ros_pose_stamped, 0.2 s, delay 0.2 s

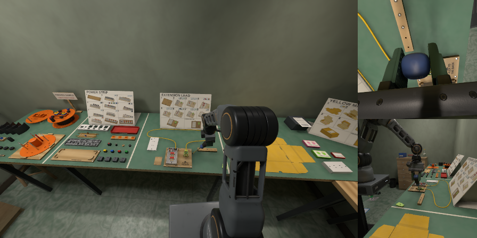R 483 -55 147, -2 -15 -99, -99 11 0, 32. Base. Camera 24 161 745, 75 -4 -65, -6 -100 0
pose: {position: {x: 0.4829, y: -0.0552, z: 0.1472}, orientation: {x: 0.664, y: -0.743, z: 0.052, w: 0.057}}
gripper: {position: 0.0319}
base: {forward: 0.0000, left: 0.0000, turn_left: 0.000}

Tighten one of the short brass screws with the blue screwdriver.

pose: {position: {x: 0.4876, y: -0.0139, z: 0.1581}, orientation: {x: 0.666, y: -0.745, z: 0.005, w: 0.009}}
gripper: {position: 0.0300}
